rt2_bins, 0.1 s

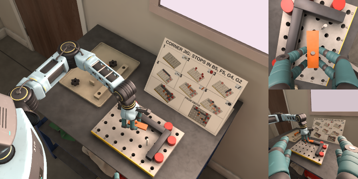R 440 -129 320, 31 94 -15, 95 -32 -2, 112, tips 19 -66 131, 19 66 131, -19 66 131, -19 -66 131. L 479 194 115, 13 -10 -99, -51 -86 2, 20, tips 18 17 130, 19 -19 130, -19 -18 131, -19 18 130. Base. Camera 382 -401 1192, 10 58 -81, 99 -16 0

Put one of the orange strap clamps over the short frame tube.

0 128 128 128 128 128 128 0 128 128 128 128 128 128 128 128 128 128 128 128 135 117 126 128 126 115 244 128 128 128 128 128 128 128 128 128 128 128 128 128 128 128
